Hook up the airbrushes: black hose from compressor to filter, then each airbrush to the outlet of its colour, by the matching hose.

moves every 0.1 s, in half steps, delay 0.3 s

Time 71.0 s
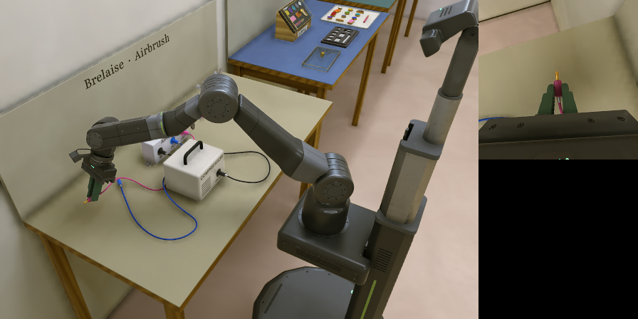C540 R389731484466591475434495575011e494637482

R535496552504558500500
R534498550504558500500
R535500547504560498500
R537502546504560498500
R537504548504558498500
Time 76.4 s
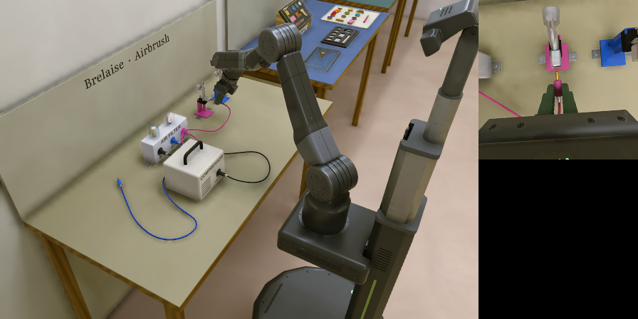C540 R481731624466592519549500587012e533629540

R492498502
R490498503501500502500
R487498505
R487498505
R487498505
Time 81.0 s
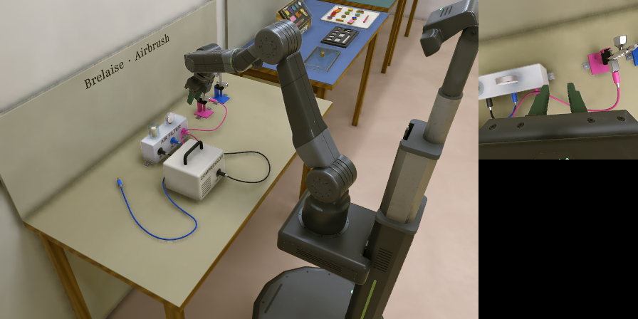C540 R455712593467591524561501579031e529618516

R437484414499510503500
R438486415499510503500
R437490414499508503500
R438492415498508501500
R438500415498510501500
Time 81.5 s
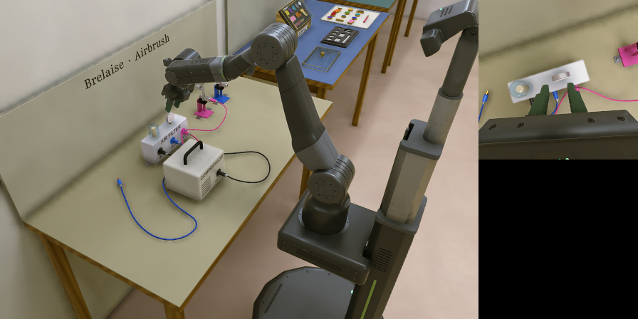C540 R438707570467591526568504573031e525616505

R439508417499512503500
R440522419501512502500
R442532422500512500500
R445548425500512500500
R450556429503512501500
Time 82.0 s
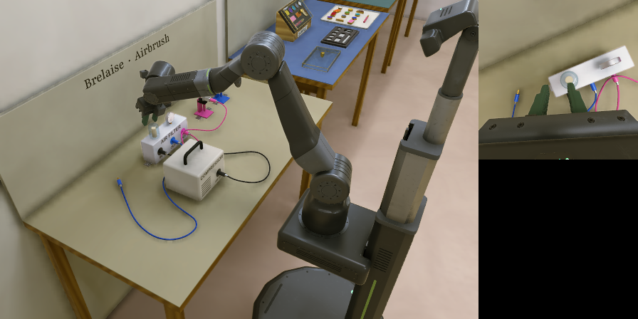C540 R421708548469590529575505566031e516619496

R452562433504510498500
R454564436504512498500
R456566440502512499500
R461566441504512500500
R470560453504510500500
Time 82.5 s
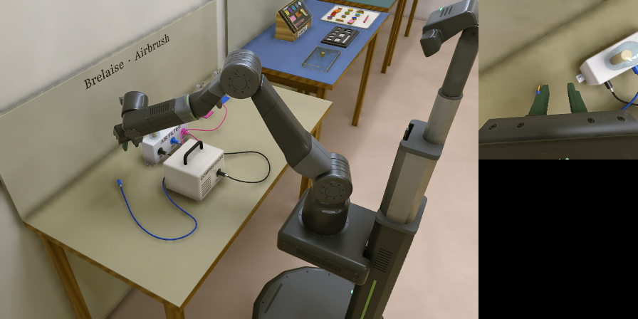C540 R406724529474590535582502557031e501630488

R476554465503508501500
R487542480
R494532489
R501516497500500500500
hold
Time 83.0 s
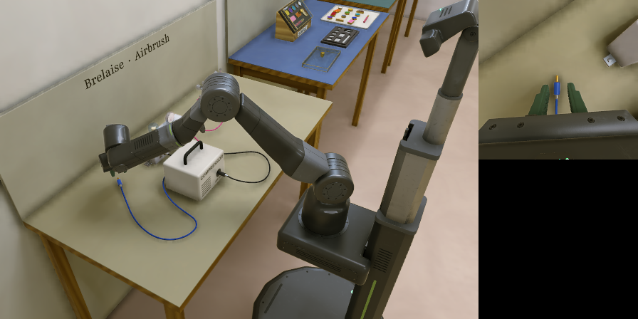C540 R398740518477589539587500550031e490641481

R503498501
hold
hold
hold
R504498503
R505498504
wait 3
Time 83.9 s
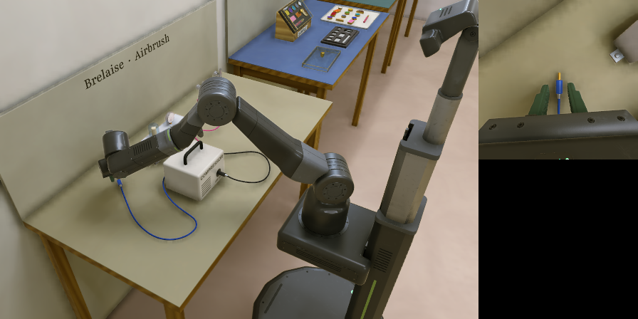C540 R398742518478589539587500550031e489643481

R501504502500506500500
R501514502500512500500
R501524502500514500500
R501528502500512500500
R501524502
R503518501
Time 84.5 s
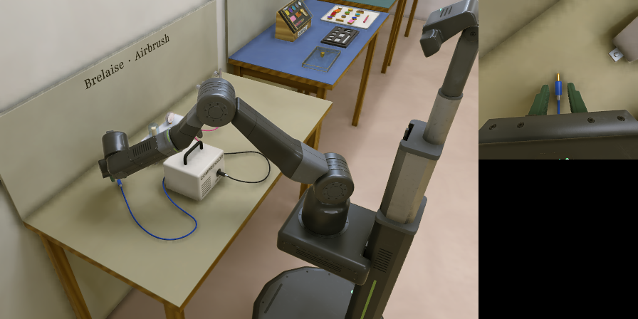C540 R398744518480589540589500545031e487645481

R503508501
hold
hold
R503498501500500500469
hold
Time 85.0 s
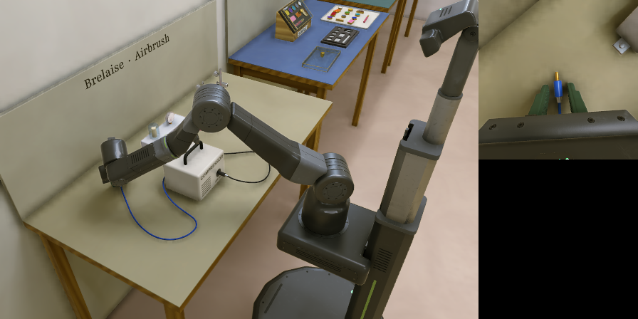C540 R398749518482589541591500541031e485648481

hold
hold
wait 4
R503484501
R506468503
R519452506498500501500
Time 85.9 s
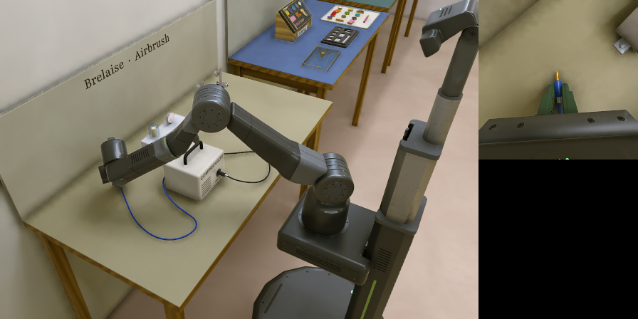C540 R398750518482589541591500541012e485648481

R534446513496502502500
R553438521496504502500
R567438527496506500500
R580442534494506501500
R586452542494508501500
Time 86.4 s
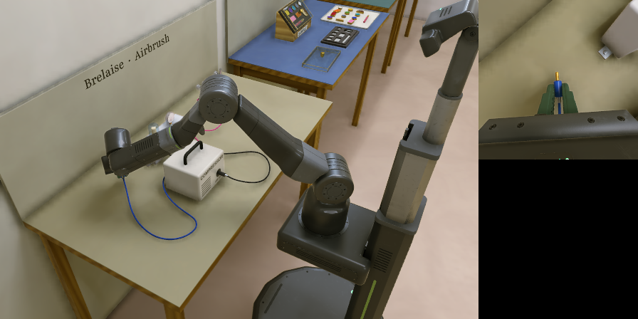C540 R404738521481590540592501540012e493638483

R589464550496508500500
R589476554496508500500
R585486561496506500500
R585492568496506500500
R579498573
